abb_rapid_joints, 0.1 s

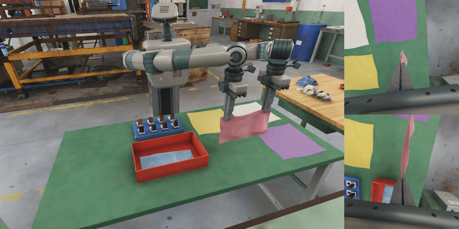R joints 102 -6 -87 47 -83 99 -36, 711 86 229, 0 -1 -100, 100 0 0, 2. L joints 100 35 -85 75 95 -103 -50, 709 275 230, 0 0 -100, 100 0 0, 2. Torso joints 630. Base. Camera 1310 -316 653, -83 22 -51, 27 96 -3
T_ROB_R: MoveAbsJ [101.9,-5.8,-87.2,47.3,-82.6,99.2,-35.9], vmax, fine, tool0;
T_ROB_R: g_MoveTo 2.4;
T_ROB_L: MoveAbsJ [100.4,35.4,-84.8,74.7,95.1,-102.7,-49.7], vmax, fine, tool0;
T_ROB_L: g_MoveTo 2.4;
Set_torso [629.6];
Set_base [0.0,0.0,0.0];

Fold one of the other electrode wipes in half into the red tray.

T_ROB_R: MoveAbsJ [101.9,-5.7,-87.2,47.4,-82.6,99.2,-35.9], vmax, fine, tool0;
T_ROB_R: g_MoveTo 1.4;
T_ROB_L: g_MoveTo 1.7;
Set_base [0.0,-0.1,0.0];
